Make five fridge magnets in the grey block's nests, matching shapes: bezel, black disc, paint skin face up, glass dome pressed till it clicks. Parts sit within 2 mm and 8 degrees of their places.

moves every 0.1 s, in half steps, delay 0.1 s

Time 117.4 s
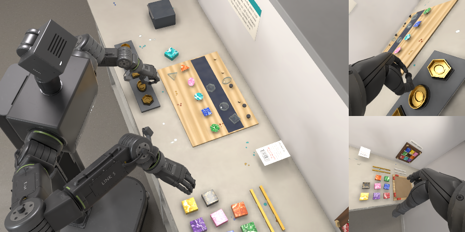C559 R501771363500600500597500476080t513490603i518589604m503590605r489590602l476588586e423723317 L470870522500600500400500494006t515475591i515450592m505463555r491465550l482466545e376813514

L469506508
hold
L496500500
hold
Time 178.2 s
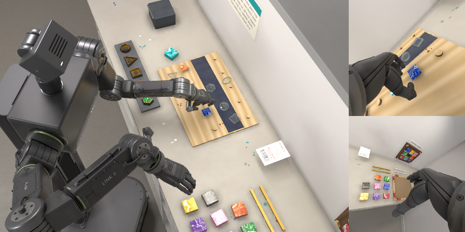C559 R501771363500600500597500476080t513490603i518589604m503590605r489590602l476588586e422723317 L532873488499600499407499463028t513489591i513432591m506463562r492466556l482467550e437841494

L514528497e515498495
L504520500
hold
hold
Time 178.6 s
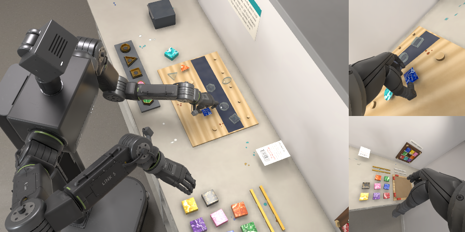C559 R501771363500600500597500476080t513490603i518589604m503590605r489590602l476588586e422723317 L534876488500600500408500461028t513489591i513432591m506463562r492466556l482467550e438840494

hold
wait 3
L499506502
L500512500501498498500
L500514500
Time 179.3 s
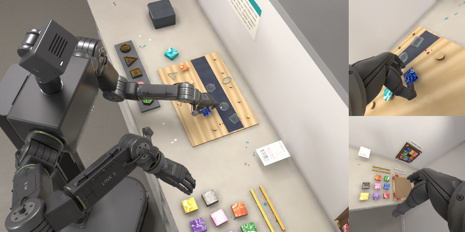C559 R501771363500600500597500476080t513490603i518589604m503590605r489590602l476588586e422723317 L534877488500600500408500461028t513489591i513432591m506463562r492466556l482467550e438840494

L500514500t500497500i500503500
L499510502500500500500t501495500i501505500
L497508501
Li501505500
